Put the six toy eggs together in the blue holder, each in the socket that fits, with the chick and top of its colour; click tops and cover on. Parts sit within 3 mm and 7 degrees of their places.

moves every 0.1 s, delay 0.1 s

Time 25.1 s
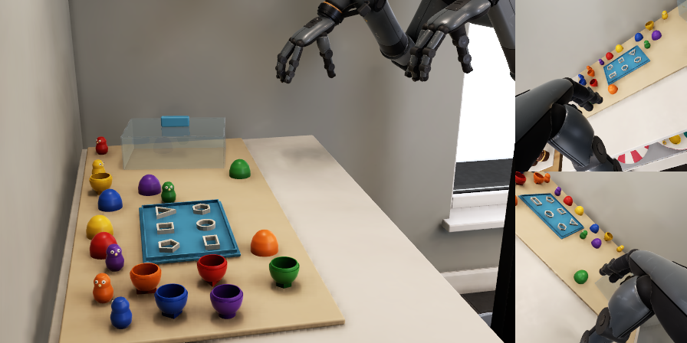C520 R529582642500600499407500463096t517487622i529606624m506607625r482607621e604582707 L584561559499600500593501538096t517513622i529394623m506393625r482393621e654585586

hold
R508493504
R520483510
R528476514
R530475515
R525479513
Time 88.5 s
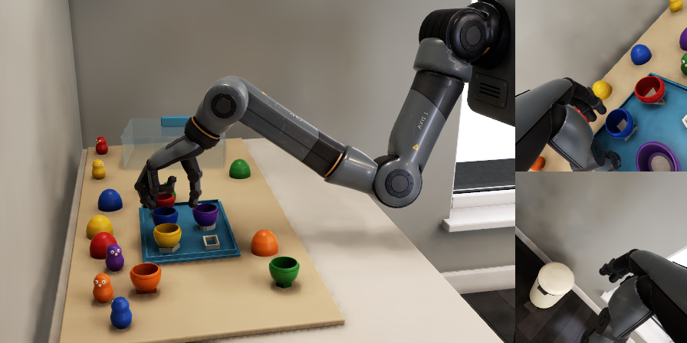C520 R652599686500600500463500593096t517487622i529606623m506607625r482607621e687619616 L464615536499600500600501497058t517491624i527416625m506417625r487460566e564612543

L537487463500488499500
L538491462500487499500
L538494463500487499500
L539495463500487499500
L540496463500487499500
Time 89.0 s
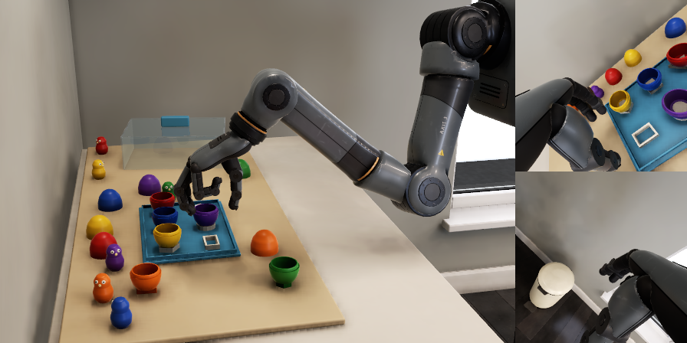C520 R652599686500600500463500593096t517487622i529606623m506607625r482607621e687619616 L482611517499600500598501519057t517490624i527417625m506417625r487460566e574614540

L540497463500487499500
L540499464500488499500
L539500464500488500500
L537501467500488500500
L534501470500489499500
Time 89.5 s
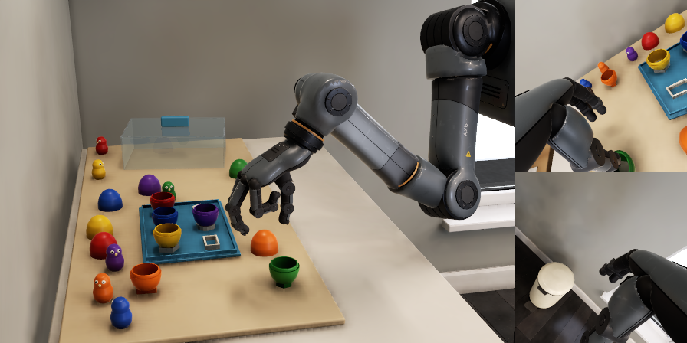C520 R652599686500600500463500593096t517487622i529606623m506607625r482607621e687619616 L504610497499600501591501542057t517490624i527417625m506417625r487460566e587615539

L528502476499491499500
L521503482499493500500
L512502490500496500500
hold
hold
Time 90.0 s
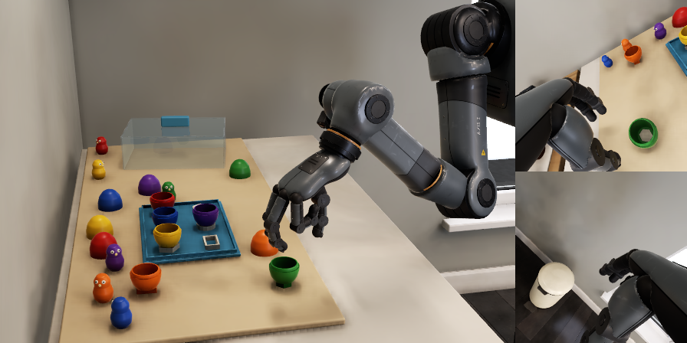C520 R652599686499600500463500593096t517487622i529606623m506607625r482607621e687619616 L516611487499600500585500553057t517490624i527417625m506417625r487460566e595615539

hold
L495508508500498500500e495504511
L490516515500495500500e488508526
L487519519500495499500e486509532
L488520518499495499500e485507535
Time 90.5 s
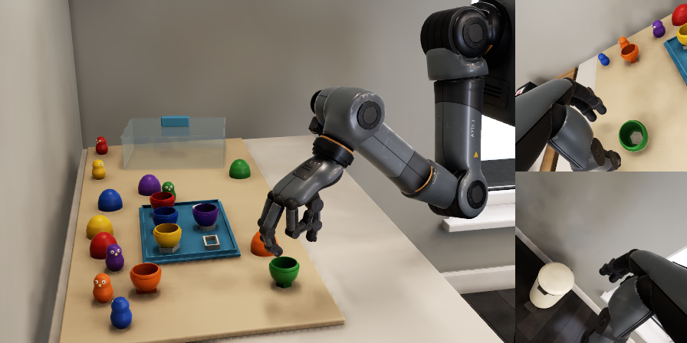C520 R652598686499600500463500593096t517487622i529606623m506607625r482607621e687619616 L513615491500600501582500557057t517490624i527417625m506417625r487460566e593617545

L493524511e487506537
L498526503500499500500e490504533
L500521500e493502524
L500514500e497501515
L500507500e499500507
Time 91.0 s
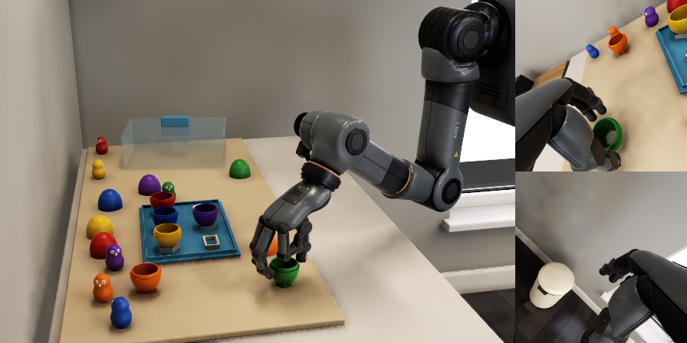C520 R652599686500600500463500593096t517487622i529606623m506607625r482607621e687619616 L510627495500600500580500560057t517490624i527417625m506417625r487460566e586620563

hold
hold
Lt500497500i500503500m500503500
Lt500495500i500505500m500505500
Lm500505500
Lt500496500i500505500m500505500
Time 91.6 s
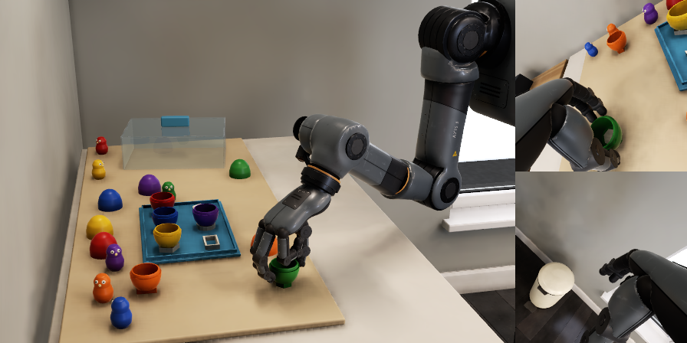C520 R652599686500600500463500593096t517487622i529606623m506607625r482607621e687619616 L510628495500600500580500560051t517487624i527420625m506420625r487460566e586620564

Lt500496500i500505500m500505500
Lt500496500i500505500m500505500
Lt500501500i499505500m500500499
Lt500495499i500502499m500502499
Lt501484497i500506498m500506498r500500498
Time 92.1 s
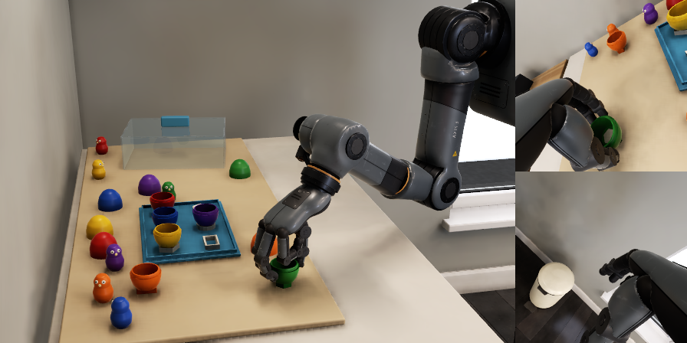C520 R652599686500600500463500593096t517487622i529606623m506607625r482607621e687619616 L510628495500600500580500560045t517486624i526425625m506424624r487460566e586620564

Lt502473495i499510498m500511498r500500497
Lt502474494i499512498m500512497
L500498500t503474495i499514498m500514497r500500497e496500503
L500496501t503475494m500515496r500500497e491500506
L498489502m500514496e485499506
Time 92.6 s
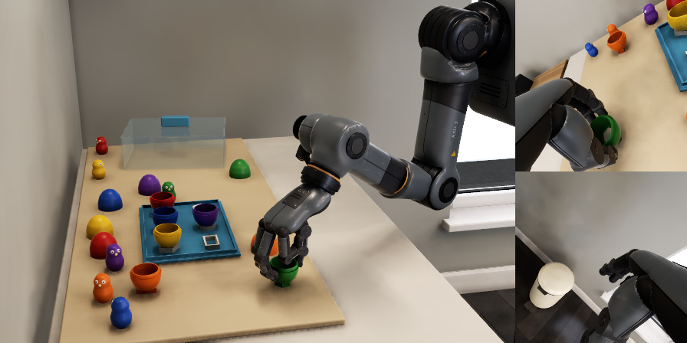C520 R652599686499600500463500593096t517487622i529606623m506607625r482607621e687619616 L510627495500600500580500560041t516483623i526425624m506425624r487460563e585620564

L495482504t503474494r500500497e484498503
L487480513500499500500e483498502
L479481521500498500500e482497505
L472483529500497500500r500499498
L468486534500496500500
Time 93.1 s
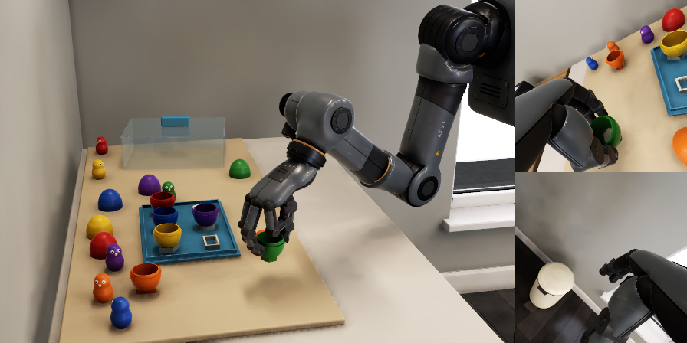C520 R652598686499600500463500593096t517487622i529606623m506607625r482607621e687619616 L503618502500600500579500562041t516483623i526426625m506425624r487459559e577619567

L467489538500496500500
L469491539500496500500r500499498
L471493540500495500500
L473494542500495500500
L475495544500496500500
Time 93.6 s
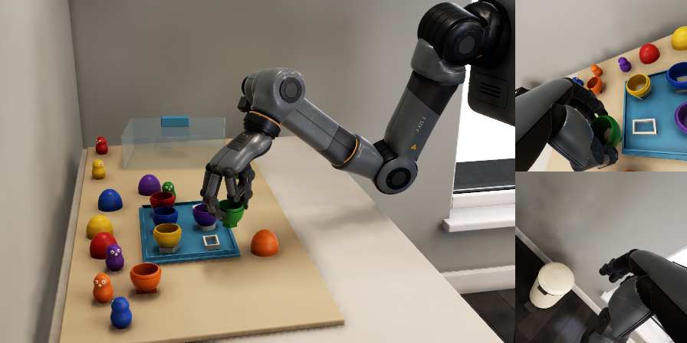C520 R652599686499600500463500593096t517487622i529606623m506607625r482607621e687619616 L486613524500600500573500569041t516483623i526426625m506425624r486458556e567615576

L478496545500496500500
L481497545500496500500
L482498547500496500500e497494518
L485500548500495500500e499496513
L487503547500495500500e500496514
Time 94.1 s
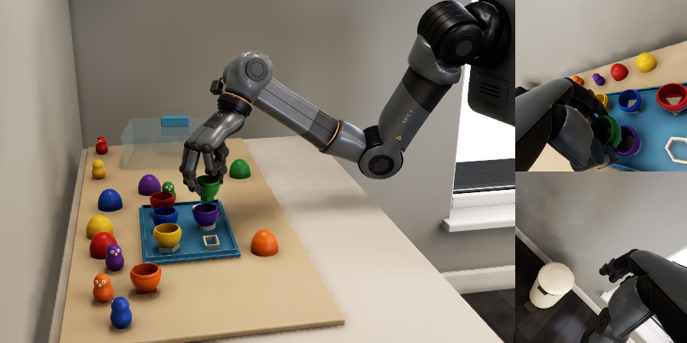C520 R652599686500600500463500593096t517487622i529606623m506607625r482607621e688619616 L475611549500600500566500575041t516483623i526426625m506425624r486458556e563611587

L490511541500496500500
L492518533500497500500
L496521520500498500500
L498520509501498501500
L500513502
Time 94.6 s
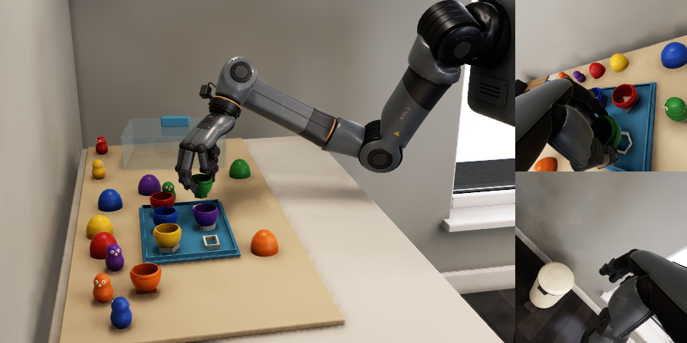C520 R652599686500600500463500593096t517487622i529606623m506607625r482607621e687619616 L471620567500600500561500579041t516483623i526426625m506425624r486458556e566611594

L500504500
hold
hold
hold
L500501498500500499500
L500502497
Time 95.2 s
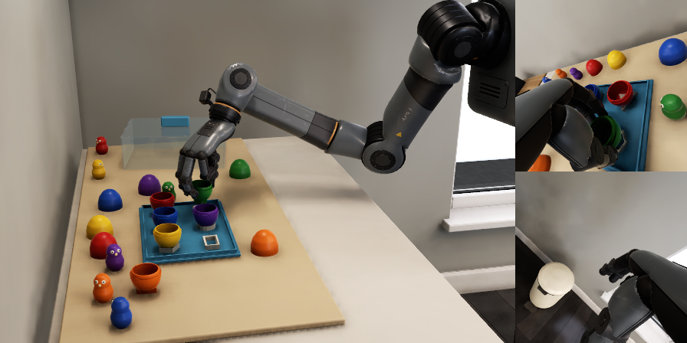C520 R652599686500600500463500593096t517487622i529606623m506607625r482607621e687619616 L471621567500600500561500580041t516483623i526426625m506425624r486458556e567611594

L500504498
L501505499
L501505499
L500505500
L500505500
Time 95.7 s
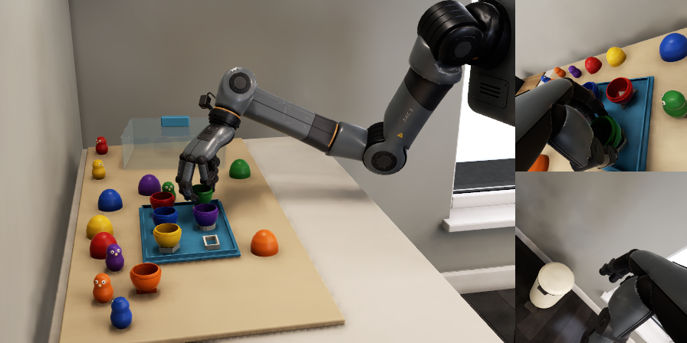C520 R652599686499600500463500593096t517487622i529606623m506607625r482607621e687619616 L471624566500600500561499580041t516483623i526426625m506425624r486458556e567611593

L500505500
L500505499
L500505499
hold
hold
